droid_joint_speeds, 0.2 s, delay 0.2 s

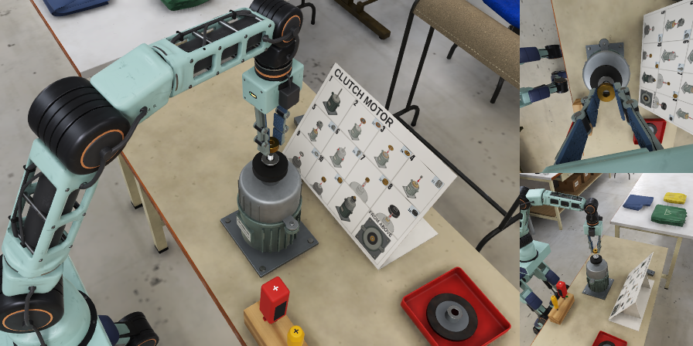R joints 18 23 33 81 -12 79 -86, 535 56 350, 0 0 -100, 98 19 0, 29. Torso joints 307. Base. Camera 140 -520 1130, 33 52 -79, 84 -54 0

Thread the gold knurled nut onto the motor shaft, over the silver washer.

[0.01, 0.01, -0.01, 0.12, -0.01, -0.13, 0.00, 0.86, 0.000, 0.000, 0.000, 0.00]
